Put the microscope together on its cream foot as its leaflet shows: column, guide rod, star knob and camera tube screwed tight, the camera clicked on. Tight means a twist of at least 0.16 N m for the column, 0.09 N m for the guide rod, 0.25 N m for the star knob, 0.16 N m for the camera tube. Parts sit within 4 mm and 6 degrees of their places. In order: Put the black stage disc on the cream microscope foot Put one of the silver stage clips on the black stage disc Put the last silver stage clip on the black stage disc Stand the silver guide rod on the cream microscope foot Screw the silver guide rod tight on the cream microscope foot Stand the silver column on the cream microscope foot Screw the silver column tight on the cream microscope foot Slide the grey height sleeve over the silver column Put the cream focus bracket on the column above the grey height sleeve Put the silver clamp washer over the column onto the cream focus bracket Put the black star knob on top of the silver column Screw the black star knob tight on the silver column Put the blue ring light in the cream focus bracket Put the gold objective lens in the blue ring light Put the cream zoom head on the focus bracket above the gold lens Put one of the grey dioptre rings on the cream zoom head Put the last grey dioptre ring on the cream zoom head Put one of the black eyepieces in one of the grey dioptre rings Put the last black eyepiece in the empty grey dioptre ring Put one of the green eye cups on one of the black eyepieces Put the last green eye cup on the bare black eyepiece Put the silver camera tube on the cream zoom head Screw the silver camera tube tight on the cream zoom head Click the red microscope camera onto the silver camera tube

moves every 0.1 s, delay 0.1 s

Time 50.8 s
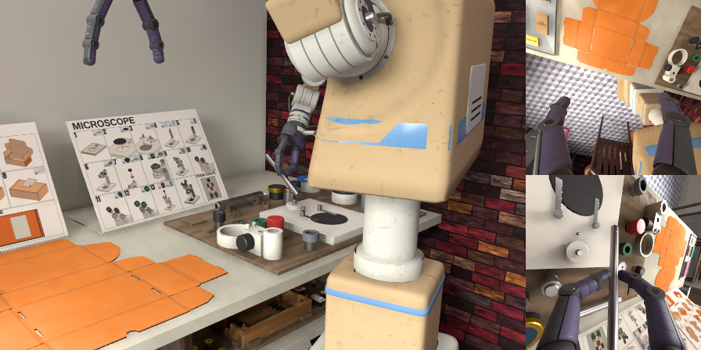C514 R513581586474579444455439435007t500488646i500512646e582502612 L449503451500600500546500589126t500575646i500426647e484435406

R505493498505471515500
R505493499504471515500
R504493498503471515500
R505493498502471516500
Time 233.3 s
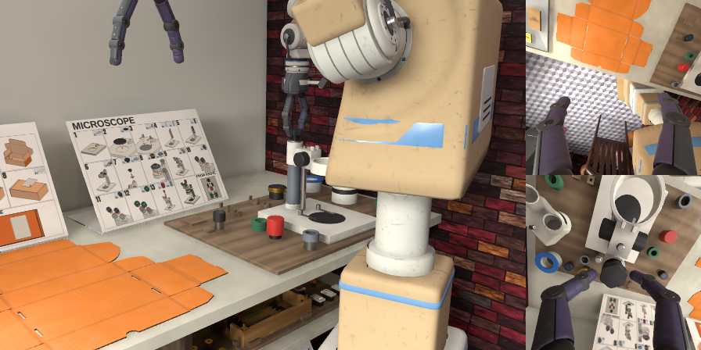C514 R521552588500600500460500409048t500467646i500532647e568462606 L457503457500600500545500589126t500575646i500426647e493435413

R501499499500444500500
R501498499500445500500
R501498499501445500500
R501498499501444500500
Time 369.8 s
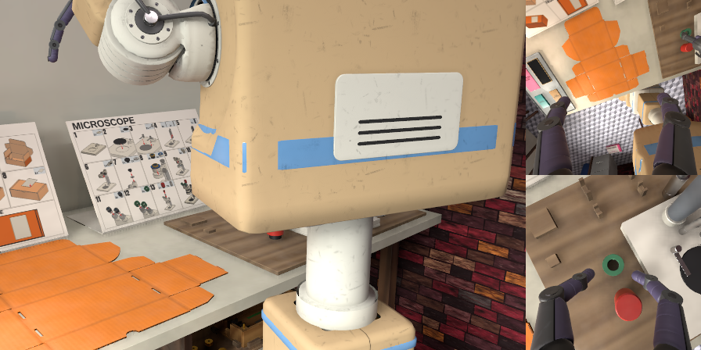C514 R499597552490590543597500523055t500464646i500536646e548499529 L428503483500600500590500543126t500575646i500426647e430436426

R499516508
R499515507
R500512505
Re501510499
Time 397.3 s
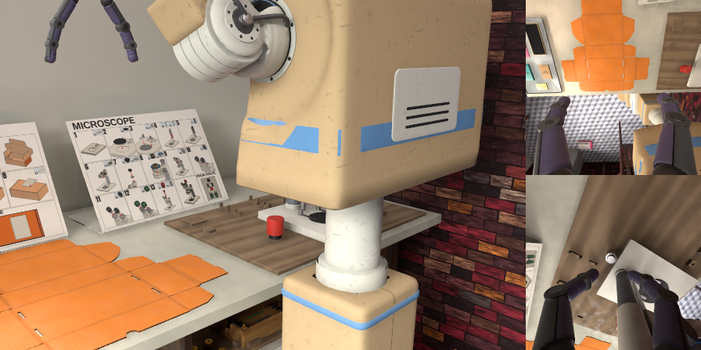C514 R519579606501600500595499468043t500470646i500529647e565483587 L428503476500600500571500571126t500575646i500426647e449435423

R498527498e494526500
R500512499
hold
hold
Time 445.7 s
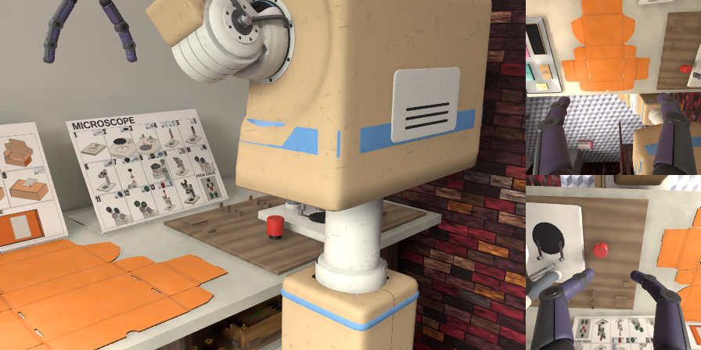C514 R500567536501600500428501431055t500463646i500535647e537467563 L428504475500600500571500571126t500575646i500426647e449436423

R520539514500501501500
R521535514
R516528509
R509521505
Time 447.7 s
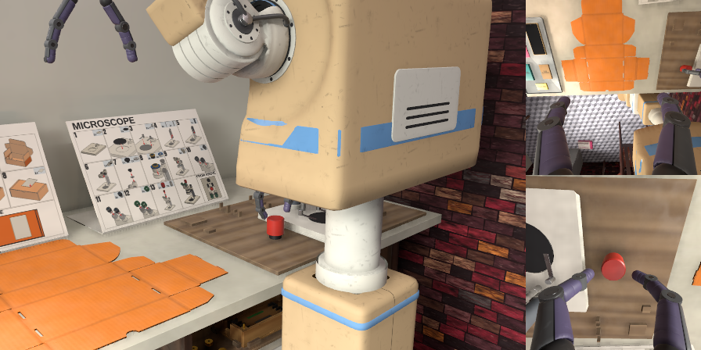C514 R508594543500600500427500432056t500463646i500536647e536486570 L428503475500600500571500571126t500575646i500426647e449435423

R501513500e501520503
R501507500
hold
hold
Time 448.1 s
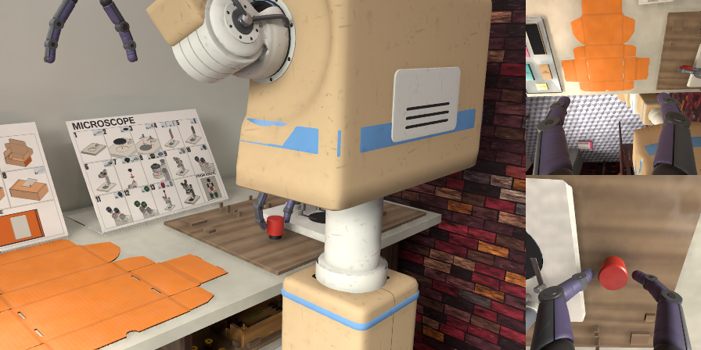C514 R508600543500600500427500432056t500463646i500536647e536493571 L428503475500600500571500571126t500575646i500426647e449435423

hold
Rt500505500i500495500
hold
Rt500505500i500495500
Rt500505500i500495500
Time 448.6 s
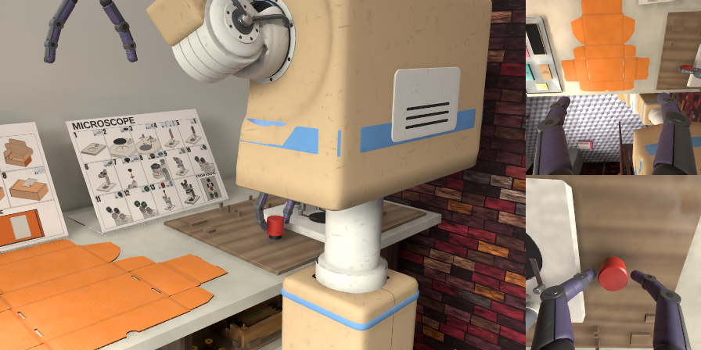C514 R508600542500600501427500432050t500467646i500533647e536493571 L428503475500600500571500571126t500575646i500426647e449435423

Rt500505500i500494500
Rt500505500i500494500
Rt500505500i500494500
Rt500506499i500491498
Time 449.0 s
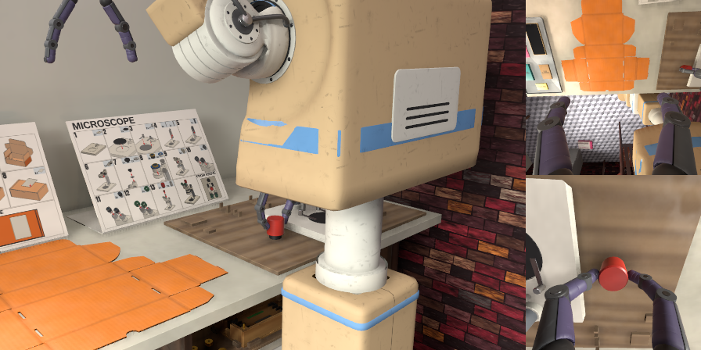C514 R508600543500600501427500432039t500472646i500527647e536493571 L428503475500600500571500571126t500575646i500426647e449435423

Rt500518494i500474490
Rt500529487i500459479
Rt500532485i500456475
R501498500t500532485i500455475
R501492500t500531486
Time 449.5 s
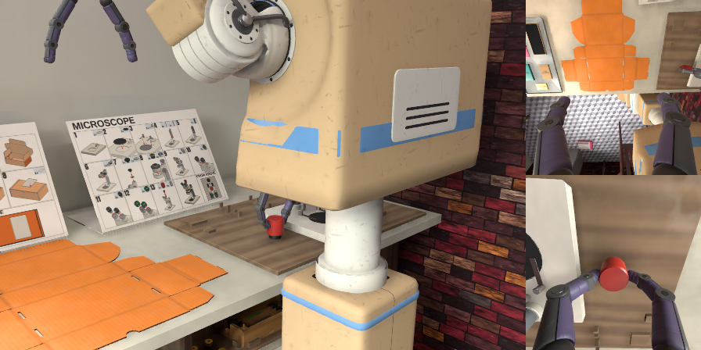C514 R508600542500600501427500432034t500475645i500525646e536493571 L428503475500600500571500571126t500575646i500426647e449435423

R501483500i500454475
R502470501
R502457504
R502448506
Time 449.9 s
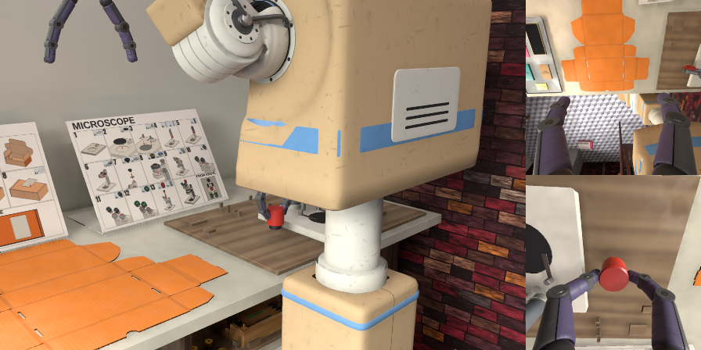C514 R508592543499600501427500432034t500475645i500525646e537489572 L428503475500600500571500571126t500575646i500426647e449435423

R502444507e517458501
R503441508e520457499
R503440508e523458498
R505441507e525463497
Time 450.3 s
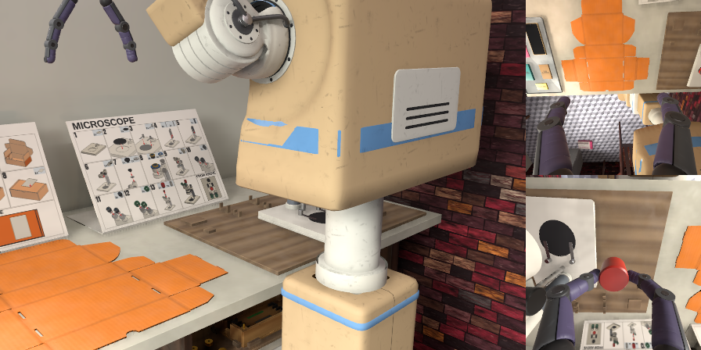C514 R508569546499600501427500432034t500475645i500525646e545472573 L428503475500600500571500571126t500575646i500426647e449435423

R508441507e527465496
R513442507e529467495
R516442507e532468494
R520445506e534472493
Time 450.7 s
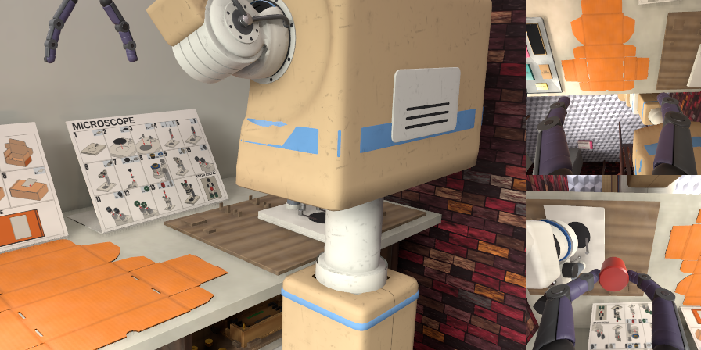C514 R512546549499600501427500432034t500475645i500525646e557457572 L428503475500600500571500571126t500575646i500426647e449435423

R523444506e536474492
R527447509e539474488
R529452515e540476485
R532460524e539483488
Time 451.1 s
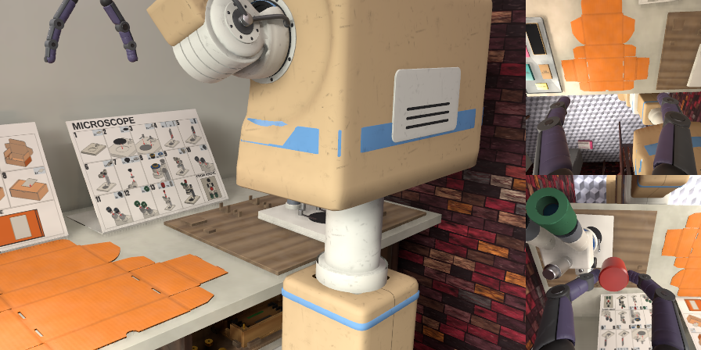C514 R521525553499600501427500432034t500475645i500525646e573446569 L428503475500600500571500571126t500575646i500426647e449435423

R533469532e536488490
R530480534e529492491
R525487531e520496494
R518496523e511501500
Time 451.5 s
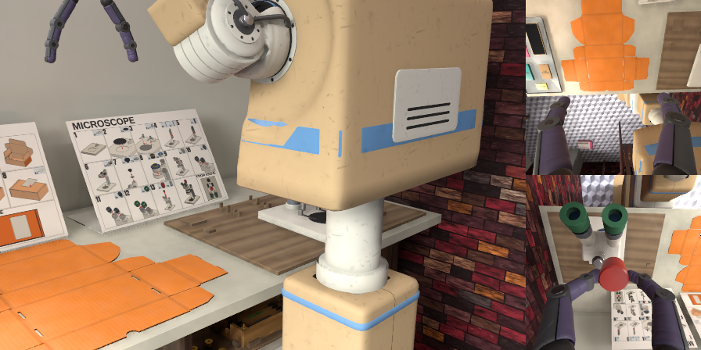C514 R533514565499600500427499432034t500475645i500525646e589440565 L428503475500600500571500571126t500575646i500426647e449436423

R511507513e504504505
R506510506
R502506502
hold
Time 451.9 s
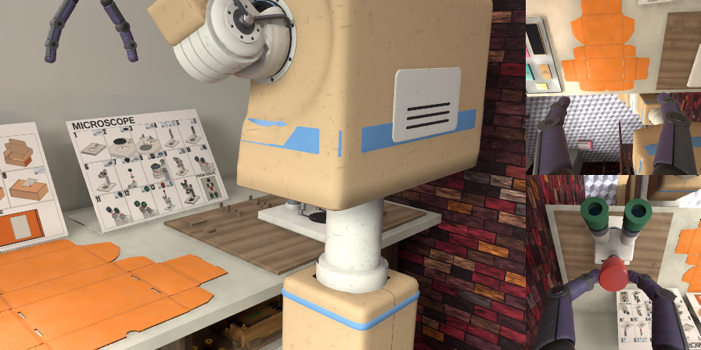C514 R537516571499600500427500432034t500475645i500525646e593442566 L428503476500600500571500571126t500575646i500426647e449436423

hold
hold
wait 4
R501500498
R501502497
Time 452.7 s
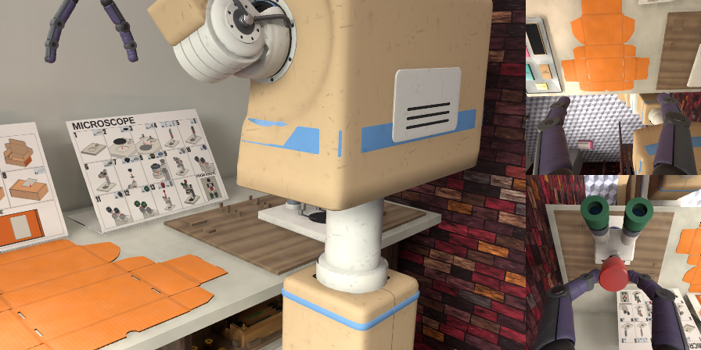C514 R537516571500600500427500432034t500475645i500525646e593442566 L428503475500600500571500571126t500575646i500426647e449436423

R501503497
R501503498
R501503498
R500504498
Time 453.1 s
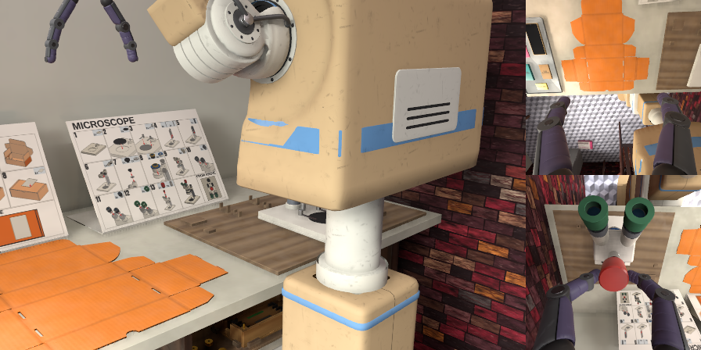C514 R537518570500600501427500432034t500475645i500525646e593443567 L428503475500600500571500571126t500575646i500426647e449436423

R500504498
R501504499
R501504499
R501504499
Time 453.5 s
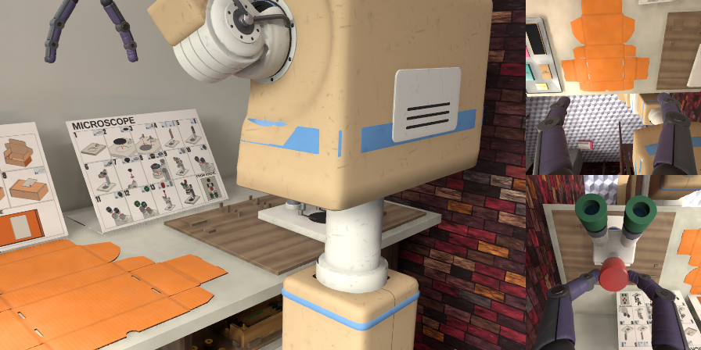C514 R537520570500600501427500432034t500475645i500525646e593444568 L428503475500600500571500571126t500575646i500426647e449436423

R501503499
R501503499
R501504499
R501499499
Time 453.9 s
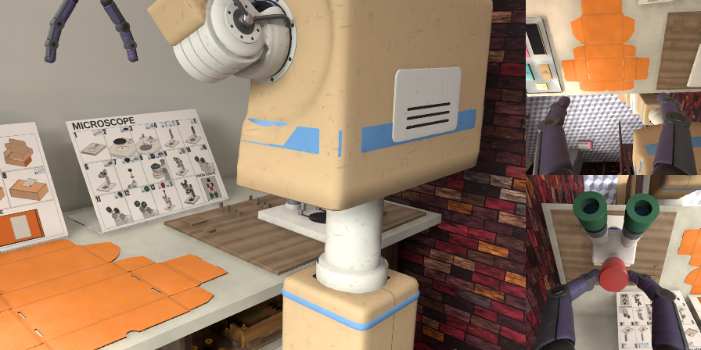C514 R537522570499600501427500432034t500475645i500525646e593444569 L428503475500600500571500571126t500575646i500426647e449435423

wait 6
R501498498
hold
R501497498
hold
hold
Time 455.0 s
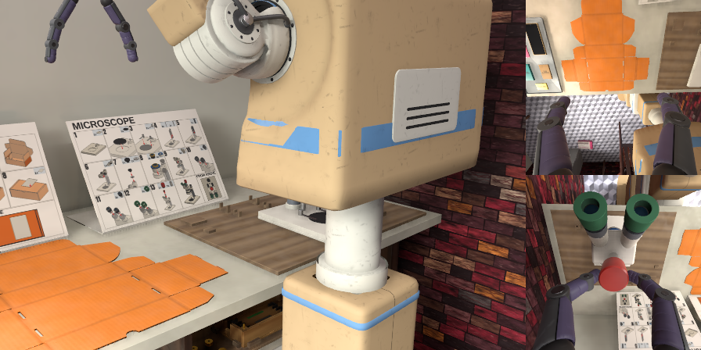C514 R537521570499600500427500432034t500475645i500525646e593444569 L428503476500600500571500571126t500575646i500426647e449436423

R501498499
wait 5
Rt500521492i500468486
Rt500505499i500492498
Rt500498500i500501500
Rt500497500i500503500
R500498498t500494500i500506500
Rt500492500i500508500
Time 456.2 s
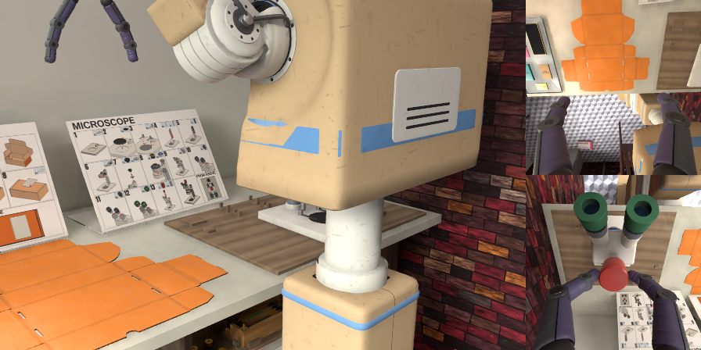C514 R537521570499600500427500432040t500472646i500528647e593444569 L428503475500600500571500571126t500575646i500426647e449435423

Rt500494500i500506500
Rt500498500i500503500
hold
hold
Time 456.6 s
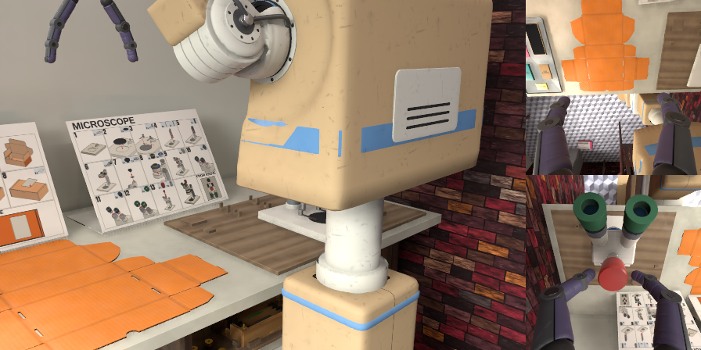C514 R537521570500600500427500432053t500465646i500535647e593444569 L428503475500600500571500571126t500575646i500426647e449436423

R501496499
R501488499
R500480500
R496476504
R490478509
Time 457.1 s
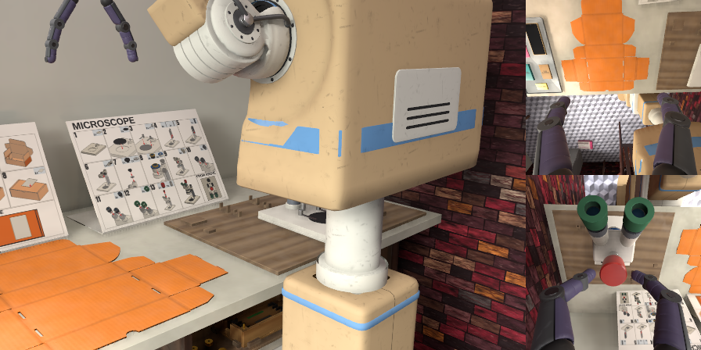C514 R537517570499600501427500432053t500465646i500535647e593443567 L428503475500600500571500571126t500575646i500426647e449436423

R483484516
R477490523
R473493528
R472494529e459496488
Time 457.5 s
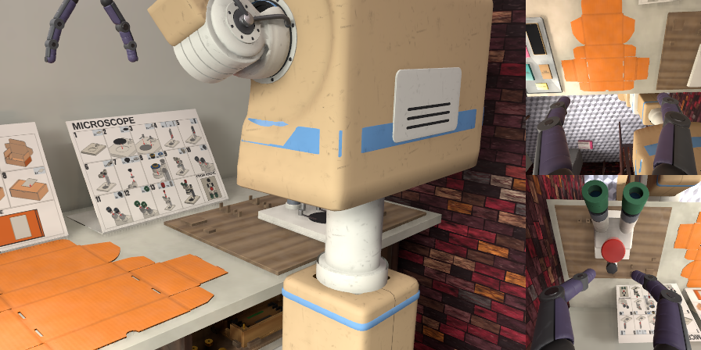C514 R531510577500600500427500432053t500465646i500535647e585440564 L428503475500600500571500571126t500575646i500426647e449436423

R478494522e466496486
R486495515e476498490
R494497507
hold
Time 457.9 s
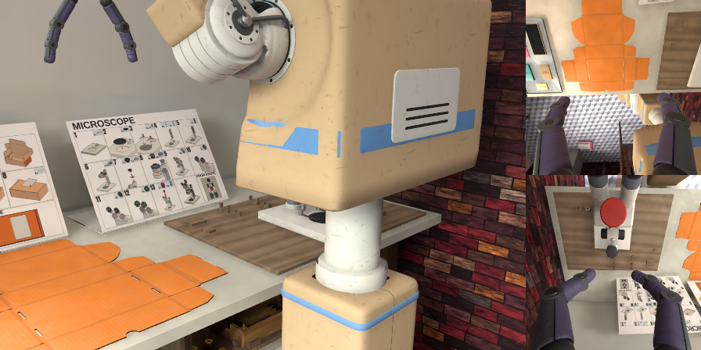C514 R521508586500600500427500432053t500465646i500535647e572438560 L428503475500600500571500571126t500575646i500426647e449436423

hold
hold
hold
hold
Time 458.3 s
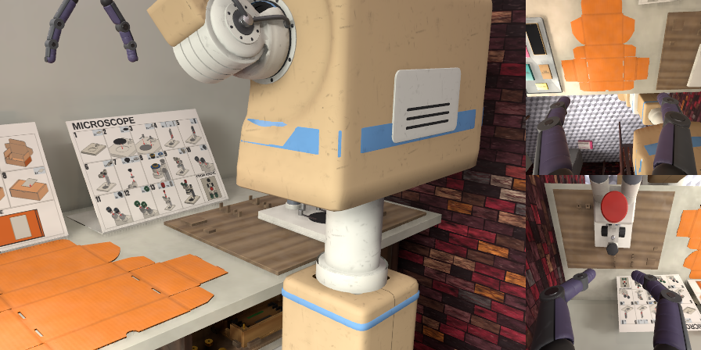C514 R521508587500600500427500432053t500465646i500535647e571438559 L428503475500600500571500571126t500575646i500426647e449436423

hold
hold
hold
hold
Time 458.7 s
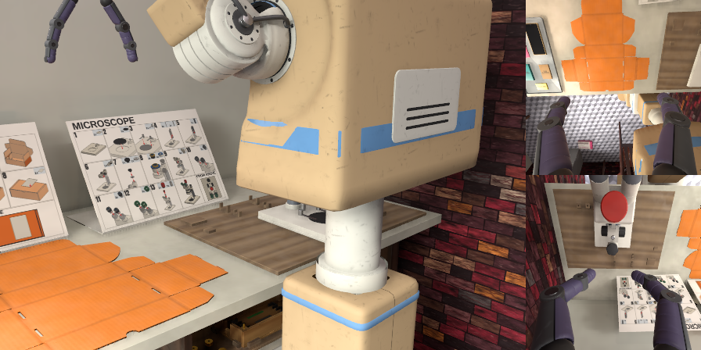C514 R520508587500600501427500432053t500465646i500535647e571438559 L428503475500600500571500571126t500575646i500426647e449436423

hold
hold
